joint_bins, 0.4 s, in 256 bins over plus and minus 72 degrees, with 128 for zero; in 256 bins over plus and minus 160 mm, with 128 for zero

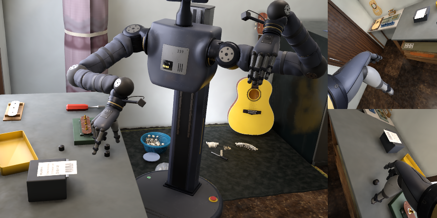R joints 67 20 -74 99 32 -94 79, 573 -38 41, 0 0 -100, 98 -17 0, 72, tips 15 -13 123, 15 106 124, 6 44 74, -10 40 66, -21 39 60. L joints 20 91 29 118 97 -100 29, 374 410 346, 0 0 -100, -100 0 0, 96, tips 15 12 123, 21 -106 124, 4 -106 125, -13 -107 122, -28 -104 102. Torso joints 588. Camera 1607 669 740, -83 -39 -40, -45 89 6

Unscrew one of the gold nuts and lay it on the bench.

129 127 130 129 128 120 134 122 128 142 128 128 113 126 128 128 128 128 128 128 128 128 128 128 128 128 128 128 128 128 255 128 128 128 128 128 128 128 128 128 128 128 128 128 128 128 128
